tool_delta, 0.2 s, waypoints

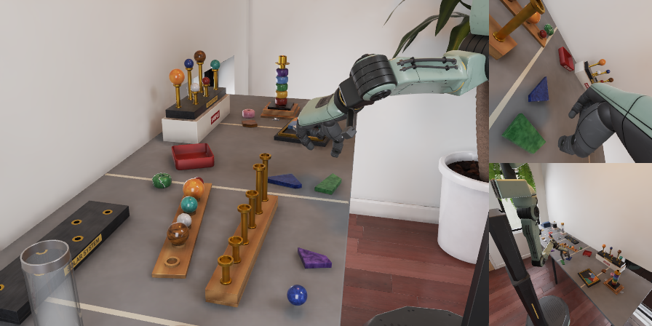R 185 371 988, 24 86 45, -83 -6 56, 27, tips 19 24 149, 20 88 150, 8 52 90, -13 48 80. Base. Camera 452, 0 38 92, 100 0 0

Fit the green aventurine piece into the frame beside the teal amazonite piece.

R531471505502504493501t500500500i500500500r500500500 B500500500
